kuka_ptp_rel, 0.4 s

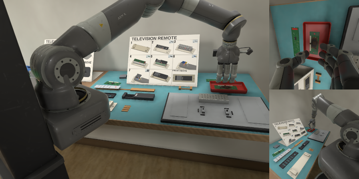R joints 6 62 -33 59 -116 -70 -47, 795 -236 78, 24 9 -97, -88 -40 -25, 32, tips 0 -29 176, 30 27 178, 0 26 178, -30 26 178. Torso joints 730. Base. Camera -167 -505 463, 66 62 -42, 66 -75 -8

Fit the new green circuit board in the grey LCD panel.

PTP_REL {A1 -11.92, A2 -13.33, A3 -3.43, A4 25.93, A5 -4.57, A6 15.65, A7 -8.69}
GRIP(32.0)
